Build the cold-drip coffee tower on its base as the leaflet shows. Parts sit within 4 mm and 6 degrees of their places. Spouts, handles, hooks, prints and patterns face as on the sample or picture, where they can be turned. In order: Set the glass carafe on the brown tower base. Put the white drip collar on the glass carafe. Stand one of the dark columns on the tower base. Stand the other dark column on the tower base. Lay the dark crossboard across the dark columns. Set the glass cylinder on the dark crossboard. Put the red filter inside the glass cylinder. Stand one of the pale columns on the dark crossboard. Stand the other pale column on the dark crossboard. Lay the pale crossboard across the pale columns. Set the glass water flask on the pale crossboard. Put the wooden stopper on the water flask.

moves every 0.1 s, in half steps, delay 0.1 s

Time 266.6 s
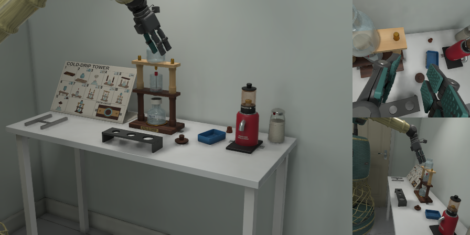C518 R488573686542586529557501418046e418503559

R541574444498506498500
R536582451500506500500
R530590460500506500500
R525596471500508500500
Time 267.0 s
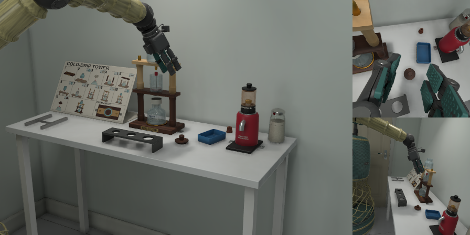C518 R496591674543586527553500415046e422511553

R519598485500508498500
R513600492500506498500
R510602500500506500500
R508602501500506500500
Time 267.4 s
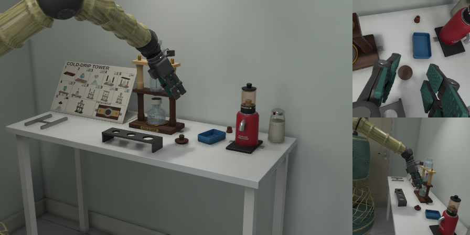C518 R500614672545586525548500412046e427517557

R506598503500506498500
R506590503500506498500
R505574505
R504562503500504500500
